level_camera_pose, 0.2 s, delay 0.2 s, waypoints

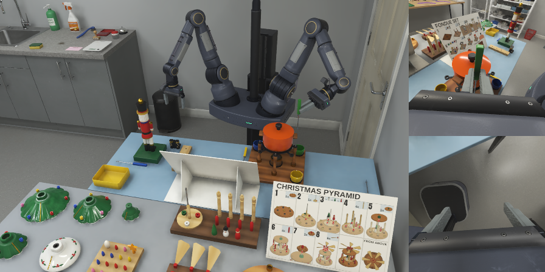R -238 1010 1781, 0 100 0, -86 0 50, 110. L 402 851 1385, -88 38 -28, -30 -1 95, 11. Base. Camera 1902, -4 58 82, 100 6 0
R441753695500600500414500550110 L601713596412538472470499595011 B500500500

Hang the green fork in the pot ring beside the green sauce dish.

R440753695500600500414500550110 L598715597418535455452499588000
